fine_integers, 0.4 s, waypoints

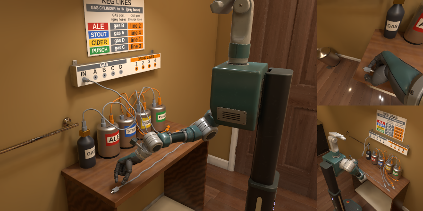R 458 214 56, -4 61 -79, 98 -13 -15, 13, tips 15 27 124, 15 67 125, 6 44 74, -10 40 66, -21 39 59. Base. Camera -152 961 727, 46 -83 -32, -87 -49 1
45762,21440,5630,-19672,-16445,-5132,1266,1531,2748,12412,1536,6655,12517,647,4372,7428,-986,4018,6589,-2146,3941,5931,0,0,0

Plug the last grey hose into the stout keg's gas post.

47656,21937,994,-19737,-16340,-5187,1217,1510,2800,12436,1532,6684,12584,614,4353,7374,-989,4018,6603,-2071,3951,5938,13,-3,-1
